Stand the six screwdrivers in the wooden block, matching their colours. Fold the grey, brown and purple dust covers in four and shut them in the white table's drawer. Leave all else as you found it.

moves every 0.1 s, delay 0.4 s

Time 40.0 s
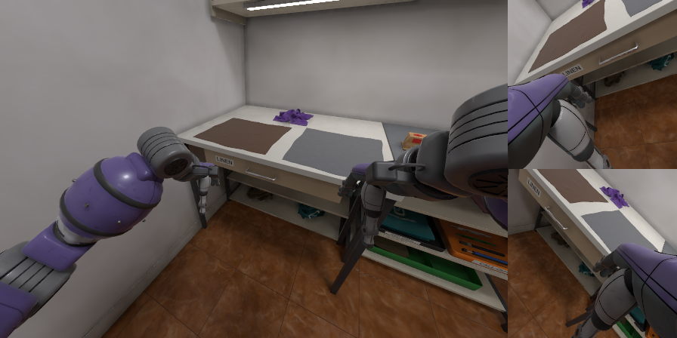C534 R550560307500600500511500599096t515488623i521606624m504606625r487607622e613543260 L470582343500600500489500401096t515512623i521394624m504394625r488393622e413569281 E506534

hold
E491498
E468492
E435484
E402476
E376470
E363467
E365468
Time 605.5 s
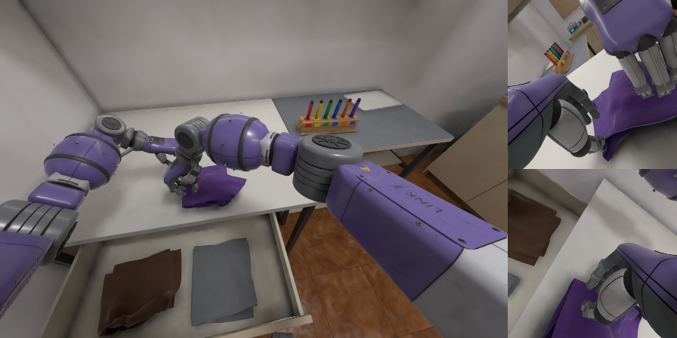C548 R453610330514599502401514499019t516533622i521566624m504569624r487567621e540551302 L435611355516598507407517468028t515474624i524431625m506431625r490460566e405569273 E500549

R525492503500515506500t500499500e535500496 L496491484496485505500
R524495502499515504500 L497495484497485502500
R523498502498516503500 L497498484498484499500
R523501502499516502500 L497501483499484497500
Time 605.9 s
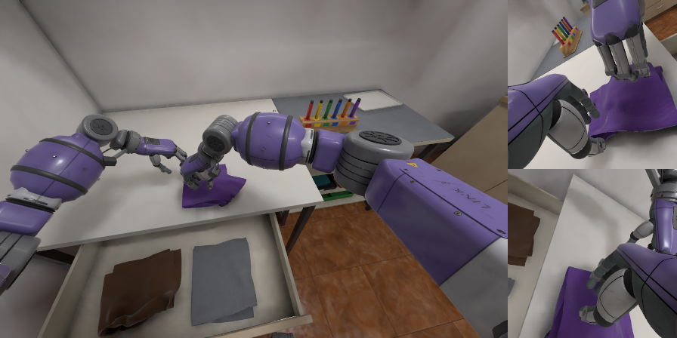C548 R464606331504600501402504522029t515525624i521569625m504569625r487570621e558551302 L433606348504600503415505447030t515476624i524431625m506431625r490460566e397567264 E500549

R523501502499516502500 L496500484500484497500
R523500502499516502500 L496500484499484497500
R523500502499516502500 L497500484499484497500
R523500502498516502500 L497500484500483497500
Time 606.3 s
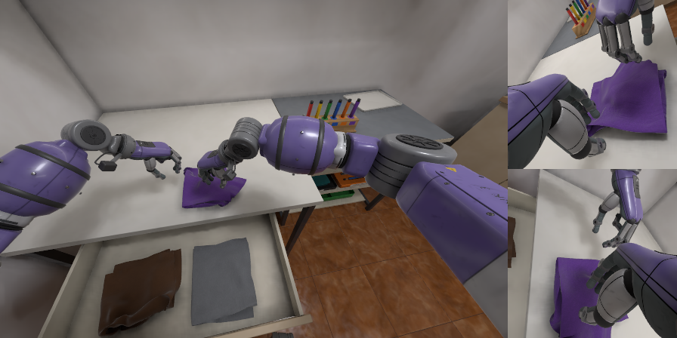C548 R474604332498600499410498544030t515525624i521569625m504569625r487570621e570552299 L432605341502600500430501428030t515476624i524431625m506431625r490460566e391566254 E500549

R522501501498516502500 L497501484500484498500
R519500501499514501500 L498500486499486498500
R517500502499511501500e513501494 L498500489499488498500
R513501501500508501500e510499496 L498500492500491498500
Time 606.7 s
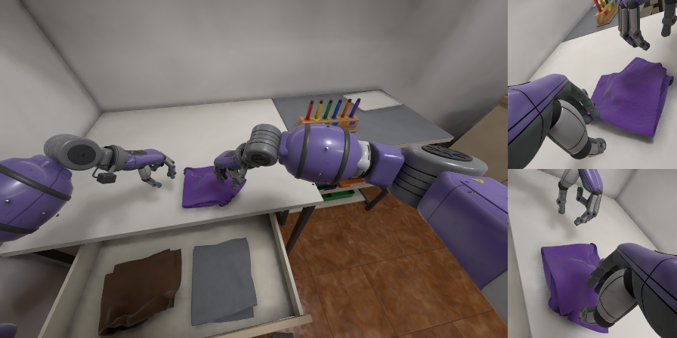C548 R484604333494600499424496565030t515525624i521569625m504569625r487570621e579555295 L430605334507600500450504413030t515476624i524431625m506431625r490460566e386562244 E500549

R509501501500506501500 L499500493500494499500
R505500501500504500500 L499500496500497500500
hold
hold
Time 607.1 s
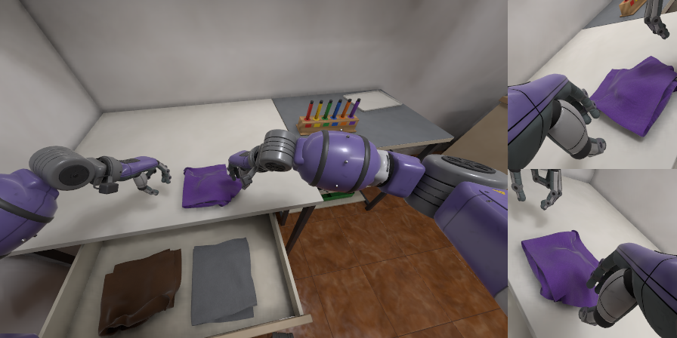C548 R492604333491600498438496578030t515525624i521569625m504569625r487570621e585556292 L429605328509600502469504405030t515476624i524431625m506431625r490460566e383559237 E500549

hold
hold
hold
R500500499
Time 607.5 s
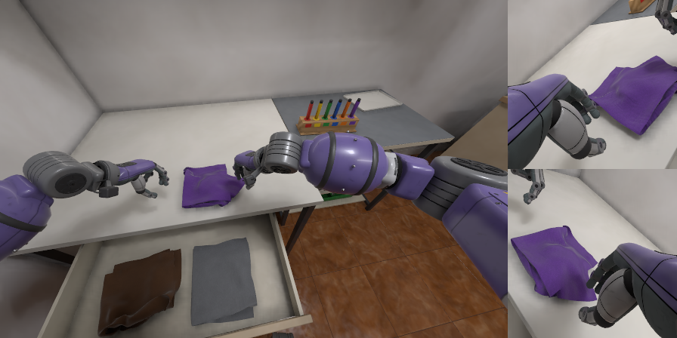C548 R494604333491600499442496581030t515525624i521569625m504569625r487570621e586556292 L429604327510599502473505404030t515476624i524431625m506431625r490460566e383559236 E500549

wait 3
R498503505t500505500i500496500m500495500r500495500
R496507510500500499500
R494510514500500497500t500505500m500495500r500495500
R494511518500500496500t500504500i500496500m500495500r500495500
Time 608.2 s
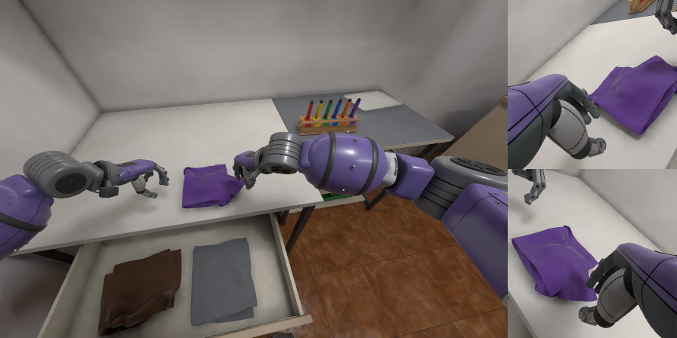C548 R494604333491600499442496581030t515525624i521569625m504569625r487570621e586556292 L429604327510599502473505404030t515476624i524431625m506431625r490460566e383559236 E500549

R493512520501500497500t500504500i500496500m500495500r500495500
R493513519501499497500t500504500i500496500m500495500r500495500
R493514519501499497500t500504500i500496500m500495500r500495500
R494513518501500497500t500504500i500496500m500495500r500495500
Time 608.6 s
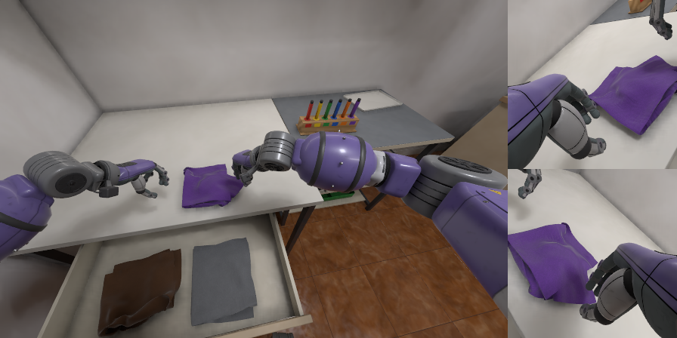C548 R492608339495600499442498581019t515530624i521565625m504563625r487564622e580557294 L429604327510600502473505404030t515476624i524431625m506431625r490460566e383559236 E500549

R495517513t500504500i500496500m500495500r500495500
R496520507t500504500i500496500m500495500r500495500
R497521504t500504500i500496500m500495500r500495500
R498517503t500504500i500496500
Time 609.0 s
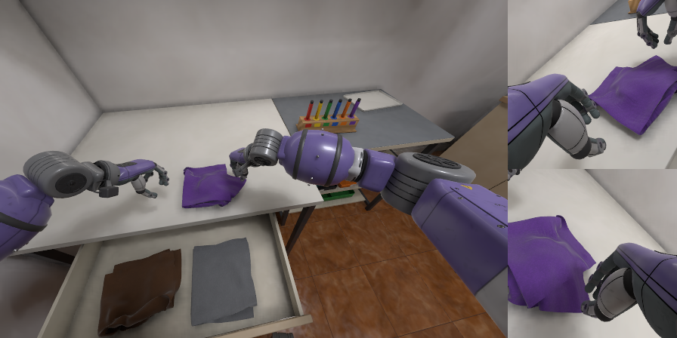C548 R489614347499600500441500581009t515535624i521560625m504557626r487557622e573558296 L429604327510600502473505404030t515476624i524431625m506431625r490460566e383559236 E500549

R498512502500500500500t500505500i500495500e495502500
R499509502t500503500
R499505501t501511496i499494498m500495498r500496500
Rt503527487i499485493m501490495
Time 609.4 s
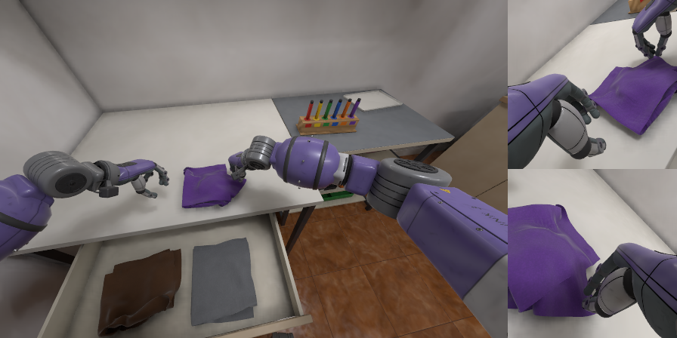C548 R488622350500600500441500581000t515540624i521555625m504551626r487551622e569562296 L429604327510599502473505404030t515476624i524431625m506431625r490460566e383559236 E500549

Rt506540475i498477487m501486492
Rt507541473i497475486m501487493
Rt506537474m501488493
Rt506536475
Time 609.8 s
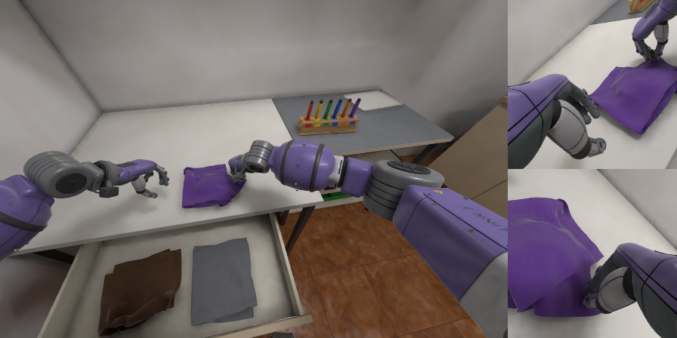C548 R487625350500600500441500581000t515544624i522552625m504548625r487548622e567562296 L429605327510599502473505404030t515476624i524431625m506431625r490460566e383559236 E500549

R500501500
Rt507535476i497474486
R500501500
R499501503i497474486
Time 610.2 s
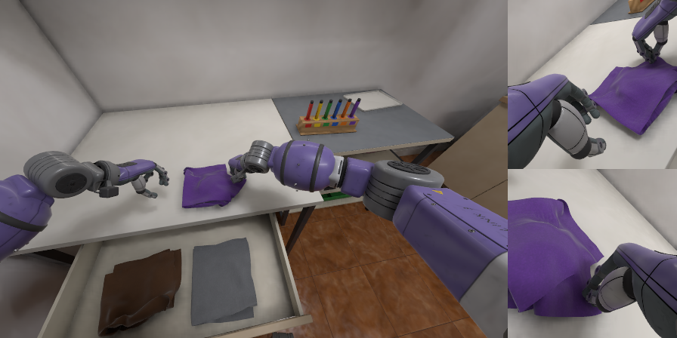C548 R487625350500600500441500581000t514550621i522552625m504546624r487547622e567562296 L429605327510599502473505404030t515476624i524431625m506431625r490460566e383559236 E500549

R497502508i497473485m502489494
R495502511
R495501512
R495501512
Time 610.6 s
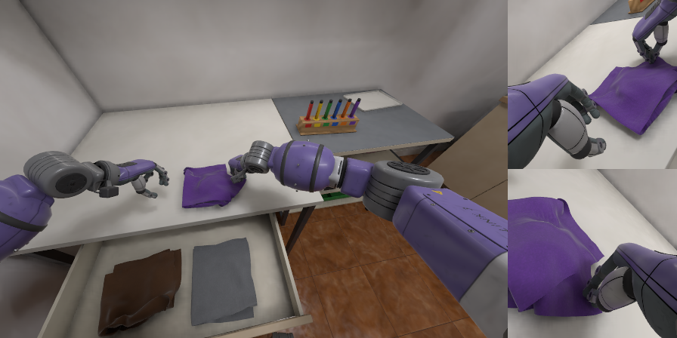C548 R487626351500600500441500581000t514550621i521553626m504545624r487547622e567562296 L429605327510599502473505404030t515476624i524431625m506431625r490460566e383559236 E500549

R495502513t507534476m502488493
R495501513
R495501512
R495501512
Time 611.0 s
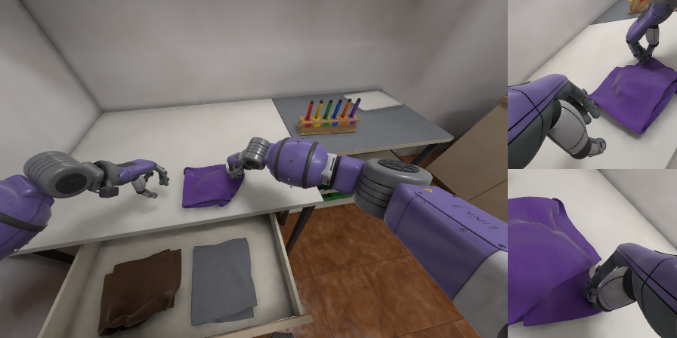C548 R485626356500600499441500581000t514551621i522553625m504545624r487547622e562562297 L429605327510600502473505404030t515476624i524431625m506431625r490460566e383559236 E500549

R496501512
R495501512
R495501512
R495502512
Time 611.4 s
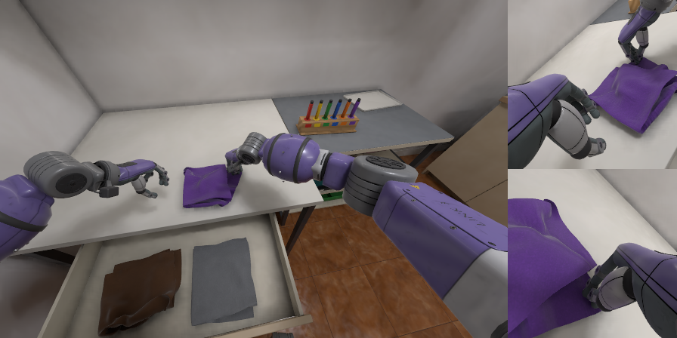C548 R483626361500600499441500581000t514552621i522553625m504545624r487547622e556561298 L429605327510600502473505404030t515476624i524431625m506431625r490460566e383559236 E500549

R495501512
R496501509
hold
hold
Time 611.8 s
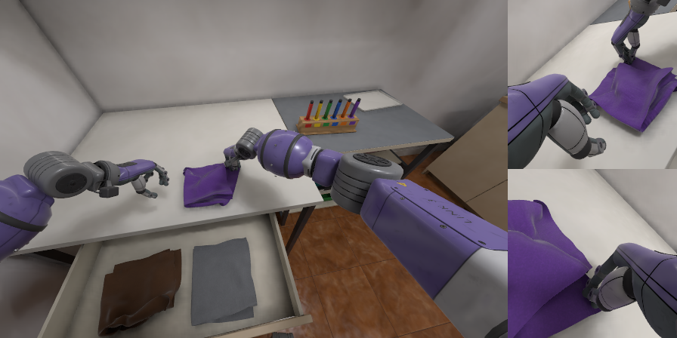C548 R481626366500600500441500581000t514552621i522552625m504545624r487547622e550560299 L429605327510600502473505404030t515476624i524431625m506431625r490460566e383559236 E500549

hold
hold
hold
R502492500
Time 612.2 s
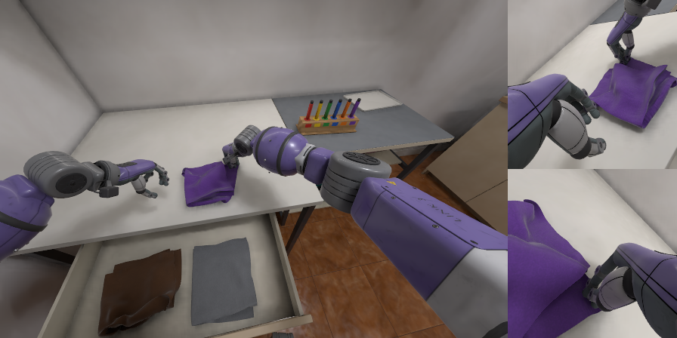C548 R480626369500600500441500581000t514552621i522552625m504545624r487547622e547559299 L429605327510599502473505404030t515476624i524431625m506431625r490460566e383559236 E500549

R505483499t507533477i497474486m502489493
R507475496t505520488i497484492m501498497r499506501
R508473491501501501500t502492500i500503498m500513500r499517501
R510474483503501502500t500471504i498514500m499524502r499521501
R512479476504502503500t499468505i497520502m499519502r501514499
R513483473505502503500i498516502m500517502r501510499 L501500500
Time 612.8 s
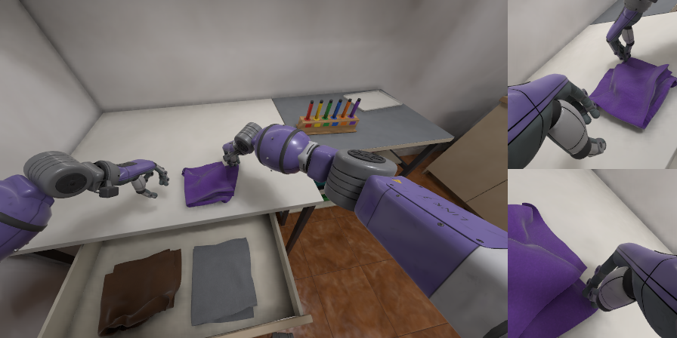C548 R481621368500600500441500581000t514552621i522553625m504545624r487547622e552557300 L429605327510599502473505404030t515476624i524431625m506431625r490460566e383559236 E500549

R511485472505502503500t500490501i499507500m501507500r501506499e532501492
R507491469504502503500
R503497466504503503500
R501500466505503503500
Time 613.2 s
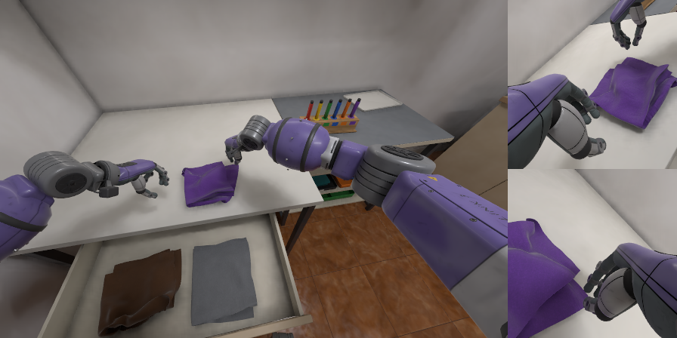C548 R486611360496600505443494582024t515528624i522567626m503566626r487567622e568557298 L429605327510599502473505404030t515476624i524431625m506431625r490460566e383559236 E500549

R500500466505502503500
R500501469504502503500
R500501474504502502500e508510490
R500501481503502502500e505506493
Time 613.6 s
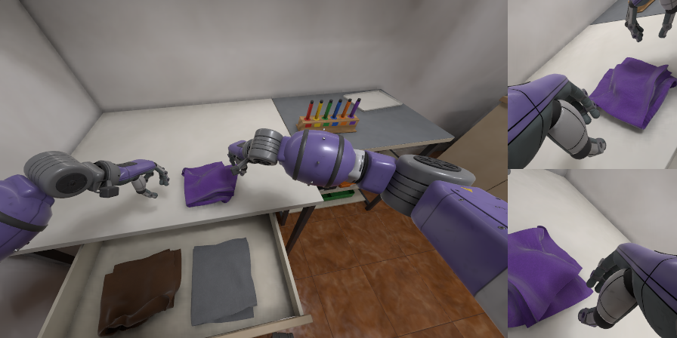C548 R488607347492599513447485583034t515522625i521571625m504571626r488572621e577561293 L429605327510599502473505404030t515476624i524431625m506431625r490460566e383559236 E500549

R500501486
R500501493
R500500498500500500500
hold
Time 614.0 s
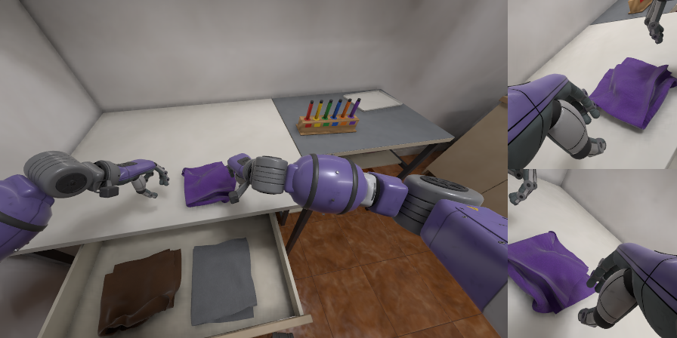C548 R488607334488597521451476584034t515522625i521571625m504571626r488572621e581566289 L429605327510599502473505404030t515476624i524431625m506431625r490460566e383559236 E500549

hold
R496502500499501501500t500499500i500502500m500502500r500501500 L505502499500498499500
R491503500497501501500t500493500i500507500m500507500r500507500 L511504498501495499500
R488505499494502502500i500507500 L517506497502493499500
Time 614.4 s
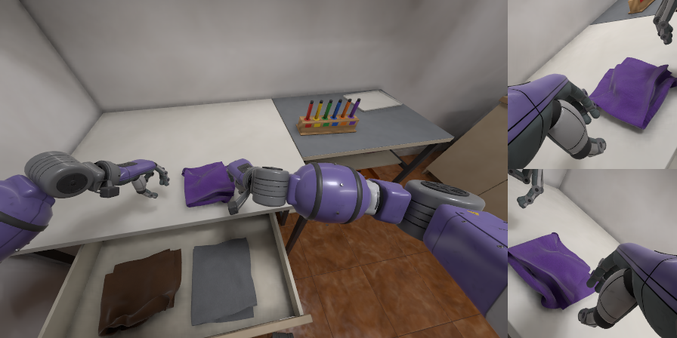C548 R488607332488597521452475584034t515522625i521571625m504571626r488572621e581567288 L429605327510599502473505404030t515476624i524431625m506431625r490460566e383559236 E500549

R486506499493503502500 L520507497503492499500
R485506499493503502500 L521507497503492499500
R485506500494503502500 L521507497503492499500
R487509500496503502500 L521508497502492499500
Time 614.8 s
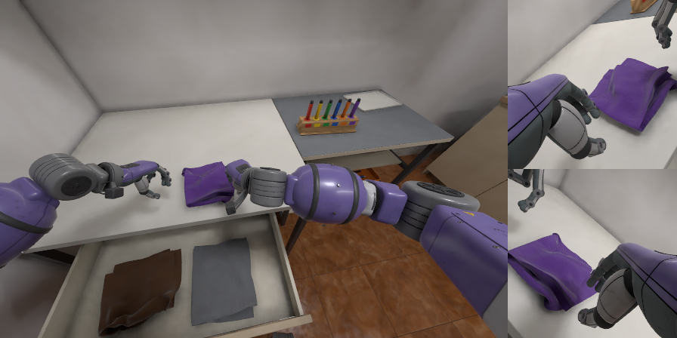C548 R486608332487597518453478585042t515519625i521575625m504576626r487576622e578568289 L433606326511599504478506403030t515476624i524431625m506431625r490460566e385564236 E500549

R490513500497502501500 L520510497502492499500
R492515500 L517514499502495500500
R494516501 L512518500
R497516501e497505498 L507521501
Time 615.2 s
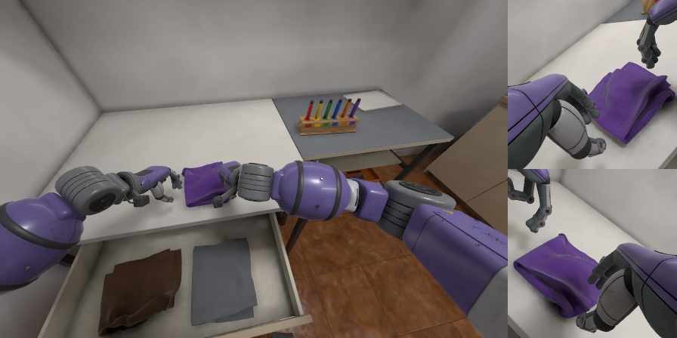C548 R479611331484598509458485589048t515515625i521578625m504578626r487579621e572570290 L442609325512599509490510401030t515476624i524431625m506431625r490460566e392574235 E500549

R499516500e499504498 L504521501
R500515500 L503520500
R500513500 L501517500
R500510500 L500513500
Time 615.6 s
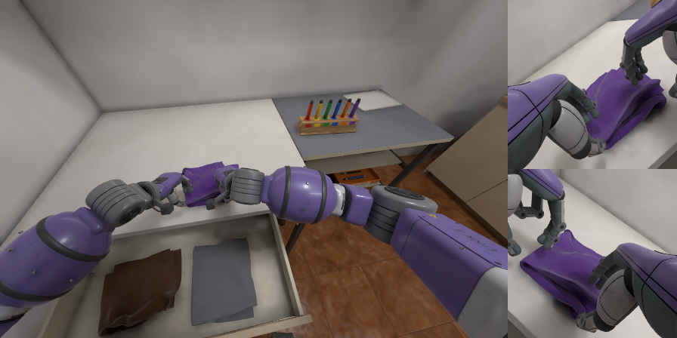C548 R476618331484598507459487590048t515515625i521578625m504578626r487579621e568573289 L448616325511599512496512401030t515476624i524431625m506431625r490460566e398581234 E500549

R500506500 L500509500
R500503500
L500501500
hold
